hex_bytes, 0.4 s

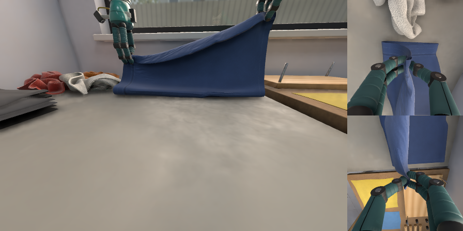R 266 -114 417, 0 100 2, 11 -2 99, 0, tips 0 -3 145, 12 11 146, -12 11 146. L -157 -2 449, 0 100 1, 11 -1 99, 2, tips 0 14 145, 12 -5 147, -12 -5 147. Base. Head -9 26. Camera 910, 0 44 90, 100 0 0

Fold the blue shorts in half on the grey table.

813A6A92D7477FE7FFFFF80080080080080080080080080080890A86C728801802FFF800800800800800800800800800800800800800800
